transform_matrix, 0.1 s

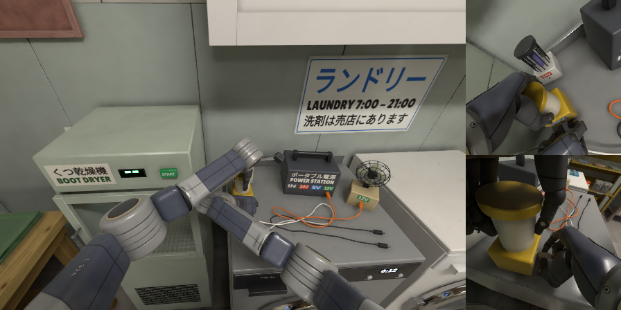R 622 -89 871, 47 -7 -88, -6 -100 4, 1, tips 15 35 106, 19 58 110, 7 45 63, -10 43 56, -22 42 51. L 671 -91 958, 1 0 -100, -100 -1 -1, 47, tips 15 -17 123, 21 -78 125, 4 -80 125, -13 -71 121, -28 -88 110. Base. Camera 119 -7 1463, 82 -6 -57, -8 -100 0
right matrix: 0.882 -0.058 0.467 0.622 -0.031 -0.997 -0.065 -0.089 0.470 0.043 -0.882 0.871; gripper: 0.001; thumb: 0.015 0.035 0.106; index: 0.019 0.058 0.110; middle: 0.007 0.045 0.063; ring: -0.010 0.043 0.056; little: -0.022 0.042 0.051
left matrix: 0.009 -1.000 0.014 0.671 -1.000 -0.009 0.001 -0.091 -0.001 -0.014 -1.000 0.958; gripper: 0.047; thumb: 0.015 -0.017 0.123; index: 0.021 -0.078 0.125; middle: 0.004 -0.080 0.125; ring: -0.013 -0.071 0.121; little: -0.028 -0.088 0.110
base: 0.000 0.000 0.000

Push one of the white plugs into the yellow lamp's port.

right matrix: 0.878 -0.077 0.472 0.629 -0.047 -0.996 -0.075 -0.086 0.476 0.044 -0.879 0.872; gripper: 0.000; thumb: 0.020 0.054 0.095; index: 0.022 0.038 0.095; ring: -0.010 0.042 0.056; little: -0.021 0.041 0.051
left matrix: 0.013 -1.000 -0.012 0.665 -1.000 -0.013 0.005 -0.091 -0.006 0.012 -1.000 0.939; gripper: 0.032; thumb: 0.017 -0.049 0.115; index: 0.020 -0.058 0.121; middle: 0.005 -0.066 0.122; ring: -0.013 -0.067 0.121; little: -0.028 -0.089 0.110
